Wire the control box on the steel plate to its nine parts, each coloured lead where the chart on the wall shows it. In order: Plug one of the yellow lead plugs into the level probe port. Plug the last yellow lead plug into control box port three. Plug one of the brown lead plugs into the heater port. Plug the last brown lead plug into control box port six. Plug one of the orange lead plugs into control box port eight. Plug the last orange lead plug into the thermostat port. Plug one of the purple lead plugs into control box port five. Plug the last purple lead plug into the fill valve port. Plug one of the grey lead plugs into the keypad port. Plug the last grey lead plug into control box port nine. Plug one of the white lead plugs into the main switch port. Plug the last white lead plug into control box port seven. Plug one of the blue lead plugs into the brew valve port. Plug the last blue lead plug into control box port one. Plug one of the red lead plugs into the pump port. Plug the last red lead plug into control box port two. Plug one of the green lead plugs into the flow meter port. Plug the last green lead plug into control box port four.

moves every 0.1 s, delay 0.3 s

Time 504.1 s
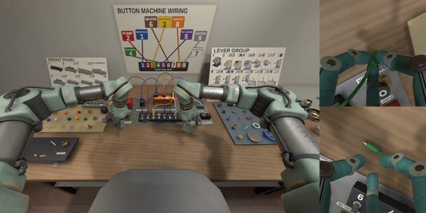C543 R543625341528596495406529516023t500480647i517510646m483510647e590560316 L445622345471596497405471489009t500514645i510494644m490494644e401558311 E500542

R501514498
R501510499
R503506498 Li487504493m513503493
R506504498
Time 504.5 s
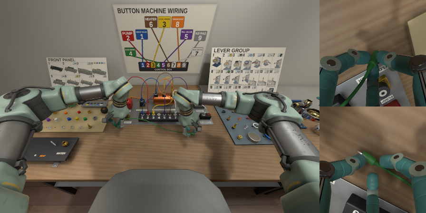C543 R544632340529596495406530516023t500480647i517510646m483510647e591565315 L445622345471596497405471489009t500514645i510494644m490494644e401558311 E500542

R508504497
R510504498
hold
R505503498t500499500i497498500m504498500
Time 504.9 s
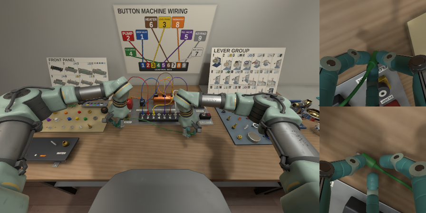C543 R545633340530595495406530516023t500480646i517510646m483510647e592566315 L445622345471596497405471489009t500514644i510494644m490494644e402558311 E500542

Rt500499500
R502501498i497498500m504498500
Ri497498500m504498500
Ri499500500m501500500 Lt500494497i486504493
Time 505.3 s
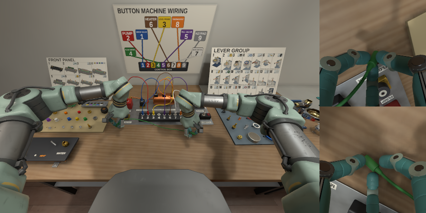C543 R547634340529595495406530516021t500480646i515509646m485509646e593566314 L445622345471596497405471489009t500514644i510494644m490494644e401558311 E500542

Rt500505498i494497497m506497497 Lm514504493
hold
R501500498t500505498i495497497m505497497
Rt500505498i495496497m505497497 Li486505492m514504493
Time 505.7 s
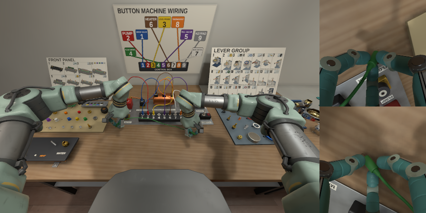C543 R547634340529596495406530516017t500480646i513507646m488507646e593566314 L445622345471596497405471489009t500514644i510493645m490494644e401558311 E500542

Rt500506498i494496497m506496497
Rt500507498i493495496m507496496
R501496498i492495496m508495496 Lt500495497
R500491499t500508497i491494495m509495495
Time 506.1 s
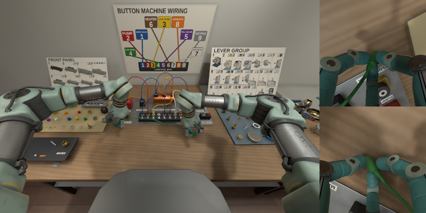C543 R547634340529595495406530516014t500481645i512507645m490506645e593566314 L445622345471596497405471489009t500514644i510493645m490493644e401558311 E500542

R496484499t500509496i490494494m510494494
R490476500t500509496i489494494m510495494 L501496497m515504492
R485462501i488494494m511495494 L507483490501501500500t500495498
R482450500t500508497i487493493m512495493 L513467481502503500500
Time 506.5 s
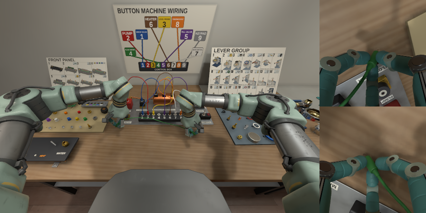C543 R547633340529595495406530516010t500483645i511506645m491505645e593566314 L445622345471596497405471489009t500514644i510493645m490493644e401558311 E500542

R484441494501498500500 L519455474503504500500
R489439486502496500500 L521450470503505500500
R496439477503493500500 L522450470502505501500i485505492
R502441471503492500500 L522449470502505501500e511461502
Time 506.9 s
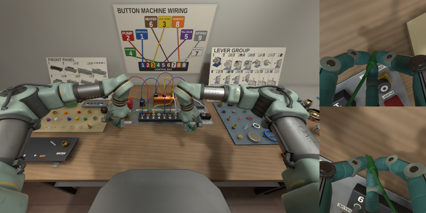C543 R543621340529596495406530516009t500485645i510506645m491504644e591559315 L447616342471596499405471490009t500514644i510493645m490493644e401556311 E500542

R505442468504491500500m513496493 L522450471502504501500e515460502
R506445467503491500500 L521451471503504500500
R505453471503493499500 L518458475502504500500t500496498
R503464477502495499500 L513468481
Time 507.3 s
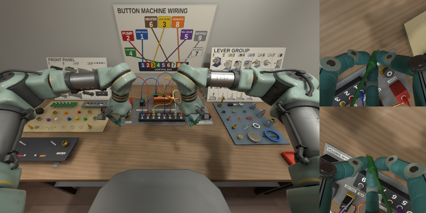C543 R541601333529596501405529510009t500485645i510506645m491504644e591546315 L454600333471596504405471494009t500514644i510493645m490493644e403545312 E500542

R502479486501497499500 L507481488
Ri487494492 L503490494500501500500
L501496498
R500498499
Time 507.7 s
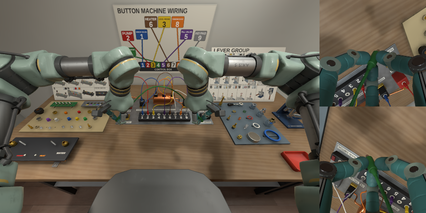C543 R542587325529595507404529503008t500485645i510506645m491505644e594534312 L459587325471595507404471497009t500514644i510493645m490493644e407534312 E500542

L500499499
Li485505491
hold
R498499500i487494492m513497493 L499500500500499499500m516503491
R492501505500501500500 L496504509502494496500
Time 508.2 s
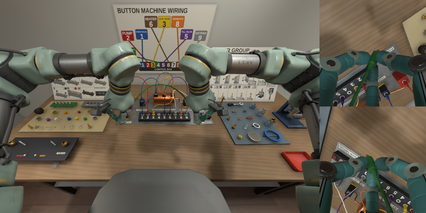C543 R542585324530595507404530503008t500485645i510506645m491505644e594532311 L460585325471595507404471498009t500514644i510493645m490493644e408532312 E500542

R485504510499502500500 L492509518504488492500
R479506514499503500500 L488513526505484489500
R476506516499504500500 L487514529506482487500
R476506517499504501500 L486515529506482487500
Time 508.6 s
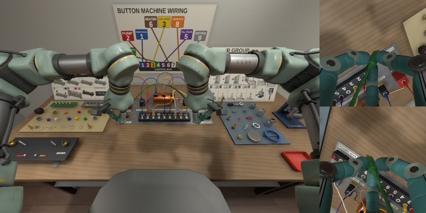C543 R541586325530595507404529503008t500485645i510506645m491505644e593532312 L459586326473596507404473495009t500514644i510493644m491493644e407533312 E500542

R476506516499504501500 L487514529507482487500
R477506516499504501500 L487515528506482487500i484504491
R477506516499504500500 L488514529507482487500
R477506516499504500500 L487515529506482487500t500497498
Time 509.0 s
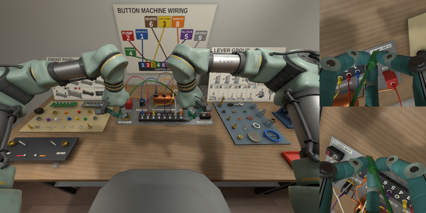C543 R534588330530595504405529506008t500485645i510506645m491505644e587534315 L456591335485598509404487475009t500514644i510493644m491493644e400541309 E500542

R477507516499503500500 L487515529506482487500
R477507516500503500500t500507496i486494492m513498493 L487515529506482487500
R477506517500503501500 L488515528507482487500
R477506517499504501500 L488515527507482488500
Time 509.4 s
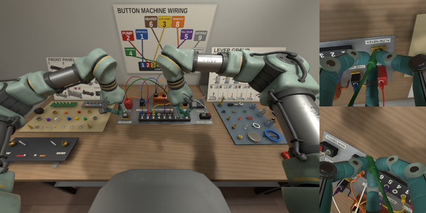C543 R526590336530595501405529510008t500485645i510506645m491505644e578535318 L452596345497599513411503455009t500514644i510493644m491493644e394551306 E500542

R478506516499504501500 L489515527507482488500
R478506516499504500500i486494492 L490515525506481487500t500497499
R478506516499504500500 L493518524506481487500
R477506516499504500500 L497527525506482487500
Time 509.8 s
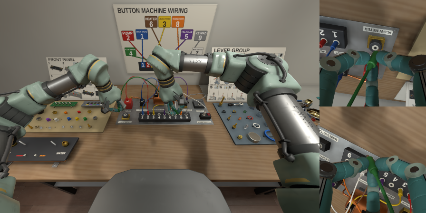C543 R519593342529596498405529514008t500486644i510507645m492506644e570537320 L448602355508598521423519439009t500514644i510493644m491493644e390561303 E500542

R478506516t500506497 L501536526506483488500
R482505513500503501500i485493491 L505537522506485490500
R487504510500502501500 L506530516504488492500
R493501505m514497493 L505518508503493495500
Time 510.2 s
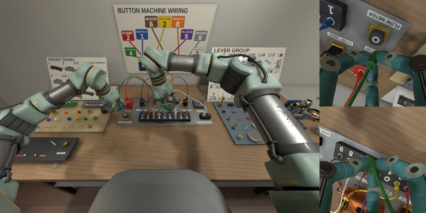C543 R511595347529596495406530518008t500486644i510507645m491506644e560538321 L446609364516594529441533426009t500514644i510493644m491493644e388570300 E500542

hold
hold
hold
R501499499 L501498499
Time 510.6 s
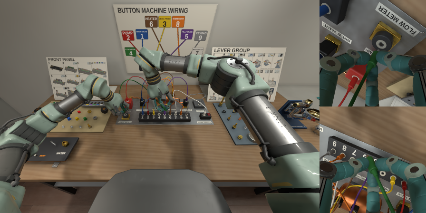C543 R507597351529596494406529520008t500486644i510507645m491506644e553540321 L448619370521591535454541421009t500514644i510493644m491493644e390581298 E500542

hold
hold
hold
Rm514498493 L502497499i483504491m516504491
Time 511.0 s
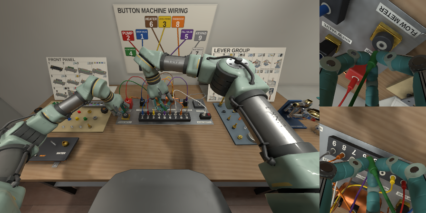C543 R506597351528596494406529520008t500486644i510507645m491506644e553540322 L448619370521591536455541421009t500514644i510493644m491493644e390582298 E500542

hold
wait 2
L501500499
Rt500505498 L501502498501500500500
L500503498
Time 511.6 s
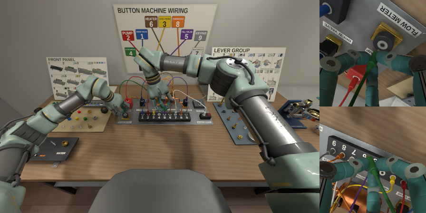C543 R506597351528596495406529520008t500486644i510507645m492506644e553540322 L448619370521591536454541421009t500514644i510493644m491493644e390582298 E500542

Ri484493491 L500503498502500499500
L500503499
L500505498
L501506499
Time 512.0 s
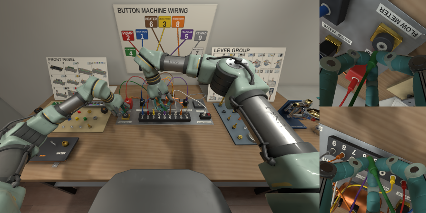C543 R506597351528596495406529520009t500485645i510507645m492506644e553540322 L448620370521591536454542421009t500514644i510493644m491493644e390582297 E500542

L501507499
Ri484493490 L501508499
L501508499
L501508499t500498499i484504491m516503491
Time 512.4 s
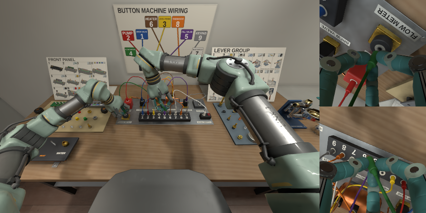C543 R506597351528596495406529520009t500485645i510507645m492506644e553540322 L448622370522590537455543422009t500514644i510493644m491493644e389584296 E500542

L501507499i485504492m515503492
L501506499i485504492
hold
Lt500499500
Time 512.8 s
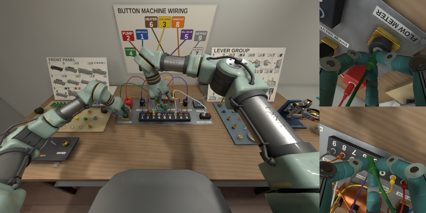C543 R506597351528596495406529520009t500485645i510507645m492506644e552540322 L448623370522590538455544422009t500513644i510492644m491492644e389585296 E500542

R501499499 Li484505491
L501505499
hold
hold
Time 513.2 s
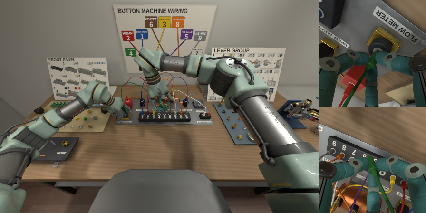C543 R506597351528596495406529520009t500485645i510507644m492506644e552540322 L448624370522590538455544422009t500513643i510492644m491492644e389586296 E500542

L500505499500500497500t500493497i476510484m523509485
L498505498500500494500t500489495i473512480m526512481
L498507498500500494500m527512480
L499509498
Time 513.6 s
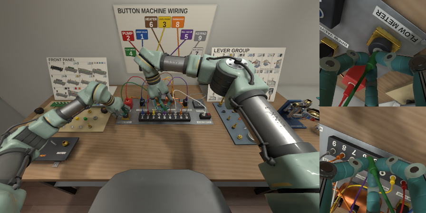C543 R506597351528596495406529520009t500485645i510507644m492506644e552540322 L448624370522590538455544422009t500513643i510492644m491492644e389586296 E500542

L500511499i473512480
L501512499
Li474512482
hold
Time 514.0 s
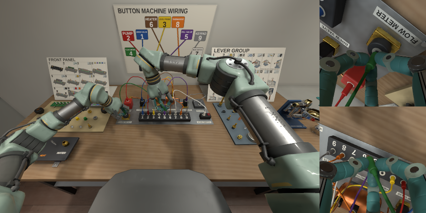C543 R506597351528596495406529520009t500485645i510507644m492506644e552540322 L447624370527588539458547423008t500512643i509492644m491492644e388587294 E500542

hold
Ri484494490
hold
hold
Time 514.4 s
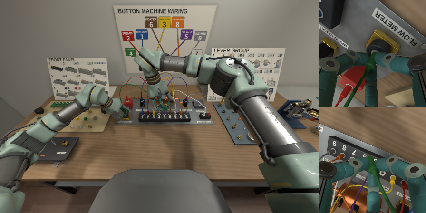C543 R506597351528596495406529520009t500485645i510507644m492506644e552540322 L447625370527588539458547423008t500512643i509491644m491492643e388588294 E500542

Ri484494491m515498493
hold
hold
hold
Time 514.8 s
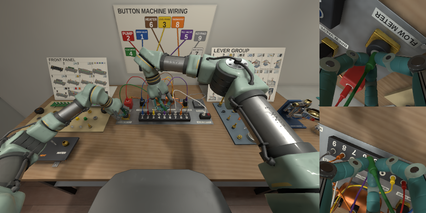C543 R506597351528596495406529520008t500485645i510507644m491506644e552540322 L447625370527588539458547423008t500512643i509491644m491492643e388588294 E500542

Ri484493490
hold
L501504500
L501500500t500492496i474512481m527512480
L501497500
L501495500t500493497i478510485m522510485
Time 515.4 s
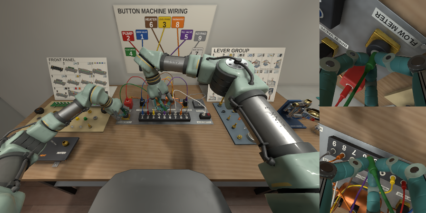C543 R506597351528596495406529520009t500486645i510507644m492507645e552540322 L447625370527588539458547423008t500512643i509491644m491492643e388588294 E500542

Lt500497499i491504495m509504495
L501495499t500500499i500499500m500499500
L501492499t500500499i501498500m499498500
L501487499
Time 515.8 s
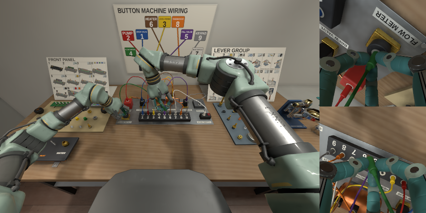C543 R506597351528596494406529520009t500486645i509507644m492507645e552540322 L447625370527589538458546422008t500513644i510493644m491493643e388588294 E500542

L500476497
R502499499500501500500 L498467494
R501501502502504503500i484493491 L495466488499505504500
R501504505504508506500 L492470483496511508500t500501501i502499501m497499501
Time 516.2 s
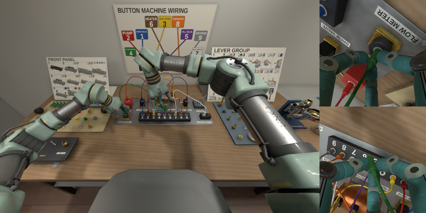C543 R506597351528596495406529520009t500486645i509507644m492507645e553540322 L447622370527589538458546422013t500515644i511491644m490491644e388587294 E500542

R501506508506511509500 L490476478494516512500t500504502i504499502m495499502
R501507510507512511500 L489479476494518514500t500505503i505499502m494499502
R501507511507512511500i484493490 L489480473494518514500t500504502
R501507510508512512500 L489480471494519514500t500503501i503500501m497500501
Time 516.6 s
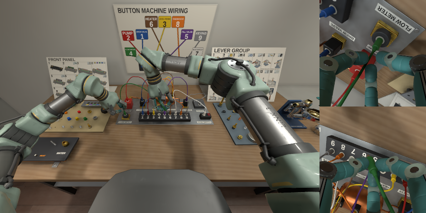C543 R506598352525597496406525525009t500486645i510507645m492507645e554541322 L446613366525590535450543424013t500514644i512491644m489491644e386580295 E500542

R501507510508512511500e516527501 L488480465494518514500m498500501
R501507510508512512500m515497492e518528500 L487481460493519515500
R501508509507513511500i484494491 L487481455493518515500
R500507509507513511500 L487481453493519515500
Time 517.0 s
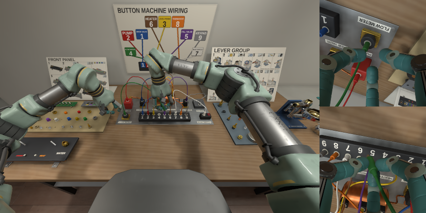C543 R506600356512599501409511539009t500486645i510507644m492507645e560547322 L441607357517596524430529435022t500519646i516490646m484490646e383570295 E500542

R500507509507513511500 L487482451494518514500
R500508509508512511500 L487482450494518514500
R500508508508512512500 L487482450494518514500
R500508508508512511500 L487482450493519514500
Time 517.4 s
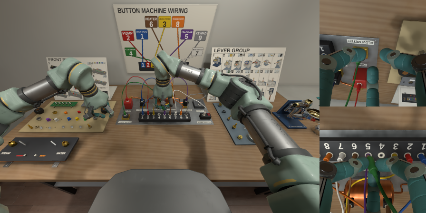C543 R505603360501600508415496552009t500486645i510507644m492507645e566556322 L436601343504599515414512450023t500520646i517490647m483490646e380561293 E500542

R499510509507512511500 L487482450493519515500
R498513510507512511500 L487482450493519515500
R495523513507511511500 L487482450493518515500
R492531516507511510500 L488483451493518514500
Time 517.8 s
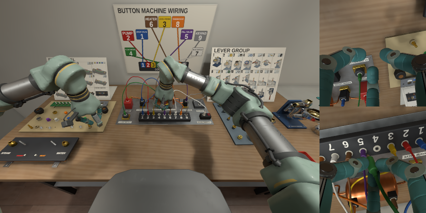C543 R505607364489598519426480564009t500486645i510507644m492507645e572566321 L430595325490599509405493471023t500520646i517490647m483490646e375550288 E500542

R492533515506509508500t500509496i487491493m512491492 L490485458494515512500
R492528511504507506500 L492488467496512509500
R495517506503504504500 L495492480497507506500
Ri487492492m514492492 L498496489
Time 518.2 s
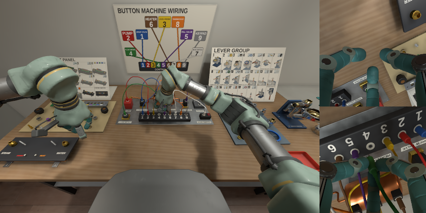C543 R502614368482595526436468570009t500486645i510507644m492507645e573574319 L426590311477597506403478490023t500520646i517490647m483490646e374544286 E500542

hold
hold
R501499499
hold
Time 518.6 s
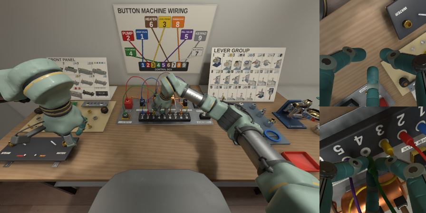C543 R501620371479593530441463572008t500485645i510506645m491504645e571582318 L424588305471596505404471499023t500520646i517490647m483490646e374539284 E500542

hold
hold
hold
hold
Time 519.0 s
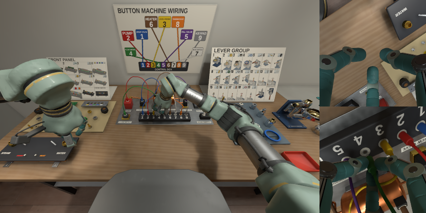C543 R500620371479593530441463571008t500485645i510505645m491504645e571582317 L424588304471596505404471499023t500520646i517490647m483490646e374539285 E500542

L501498499
hold
R501499499
R501501500499500499500
R501503501499500498500
R501505501
R501505500
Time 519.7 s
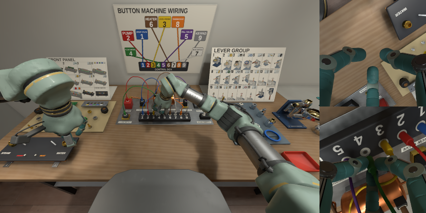C543 R501620371479593530440463571008t500485645i510505645m491504645e571582318 L424588305471596505404471498023t500520646i517490647m483490646e374539285 E500542

R502507499
R501508499
R501508499
R501508499
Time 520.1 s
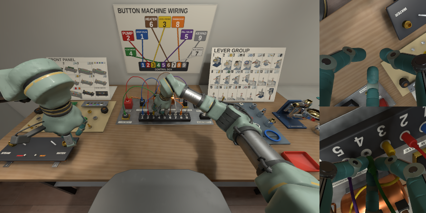C543 R501622372481594529440465572008t500485645i510505645m491504645e570583318 L424588305471596505404471498023t500520646i517490647m483490646e374539285 E500542

R501508499
R501508499
hold
hold
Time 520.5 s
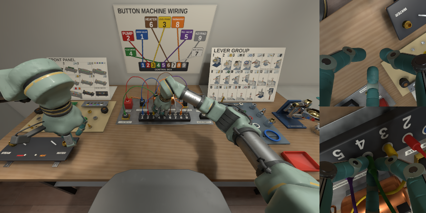C543 R501624372480593530440465572008t500485645i510506645m491504645e570584318 L424588305471596505404471498023t500520646i517490647m483490646e374539285 E500542

R501506499499500501500
Rt500515492i479488486m521488485
R502508499t500519490i476485482m524486481
R502511499t500519489i475485481m525486480
